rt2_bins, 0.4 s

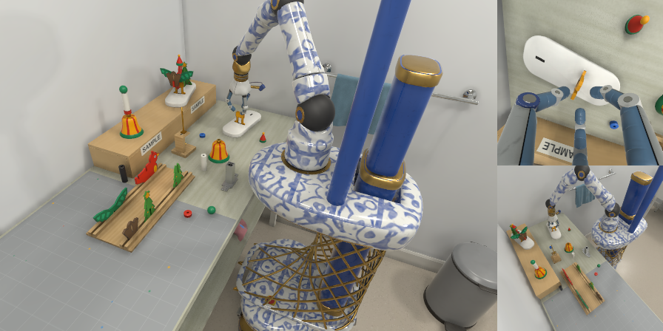R 424 -333 102, 4 -13 -99, 23 97 -11, 37, tips 0 -26 146, 22 13 146, -23 13 146. Base. Camera -36 857 766, 25 -75 -61, -93 -36 6

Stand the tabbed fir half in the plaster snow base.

0 113 190 157 131 129 82 187 128 128 128 128 128 128 128 128 128 128 128 128
